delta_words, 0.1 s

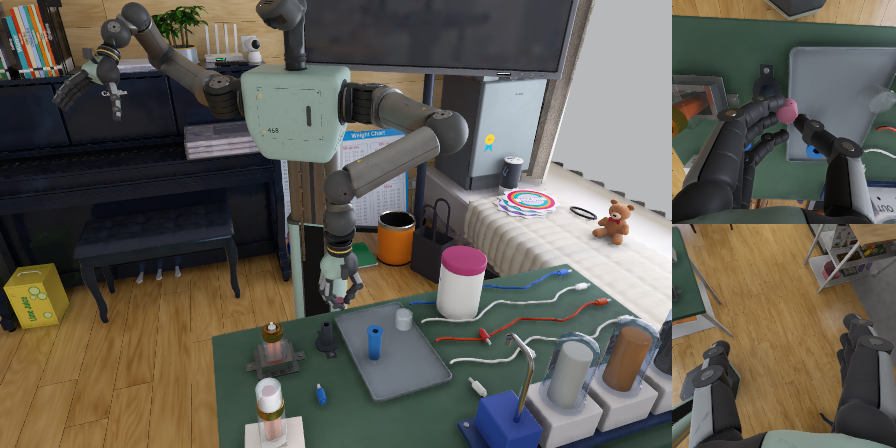R -672 293 1190, -21 73 -65, -97 -24 4, 126, tips 0 -75 145, 23 74 147, 0 74 147, -23 74 147. L -1 705 876, -1 100 0, 97 1 25, 16, tips 0 20 144, 23 -8 147, 0 -14 147, -23 1 144. Base. Camera 838, -1 48 87, 100 1 0

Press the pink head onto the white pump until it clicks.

R left 1 L left 43 up 12 near 26 ccw 8 close 15t500493497i500505498m500507498r500500500 B500500500
